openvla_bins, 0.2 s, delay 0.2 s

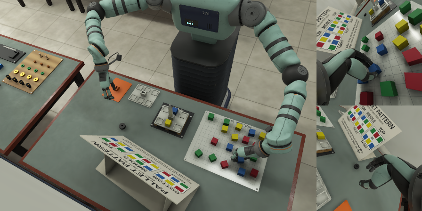R -211 -58 1105, 25 55 80, -11 83 -54, 38, tips 13 14 104, 18 65 105, 3 64 105. L 346 219 993, 12 56 82, 99 -6 -10, 24, tips 13 -22 104, 18 -58 105, 4 -59 105. Base. Camera 1008, -11 -55 -83

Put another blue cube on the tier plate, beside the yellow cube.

128 128 128 128 128 128 121 128 128 128 128 128 128 128 128 128 128 128 128 128 128 128 16 130 104 119 127 143 124 128 132 126 128 128 128
